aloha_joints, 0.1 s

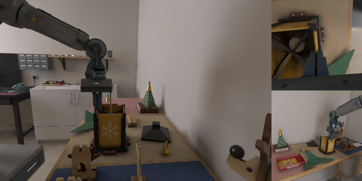R joints -81 12 -66 109 11 66 95, 436 156 142, 0 -1 -100, -99 -11 0, 2. Torso joints 404. Camera 579 -365 327, 0 98 -20, 100 0 3
[-1.413, 0.212, -1.149, 1.907, 0.201, 1.159, 1.655, 0.02, 0.404]

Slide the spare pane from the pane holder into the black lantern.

[-1.414, 0.212, -1.149, 1.907, 0.200, 1.159, 1.656, 0.20, 0.404]
